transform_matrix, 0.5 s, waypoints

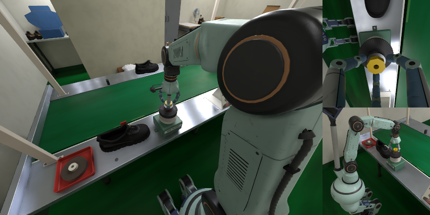R 415 -87 213, 1 1 -100, 81 -58 0, 53, tips 0 -34 146, 30 18 146, -29 17 147. Base. Camera 51 169 618, 62 -35 -70, -50 -87 0
matrix: 0.581 0.814 0.006 0.415 0.814 -0.581 0.009 -0.087 0.011 0.000 -1.000 0.213; gripper: 0.053; thumb: 0.000 -0.034 0.146; index: 0.030 0.018 0.146; middle: -0.029 0.017 0.147
base: 0.000 0.000 0.000

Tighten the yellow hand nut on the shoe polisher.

matrix: -0.439 0.899 0.011 0.415 0.899 0.439 0.005 -0.087 0.000 0.013 -1.000 0.213; thumb: 0.000 -0.035 0.146; middle: -0.030 0.017 0.146
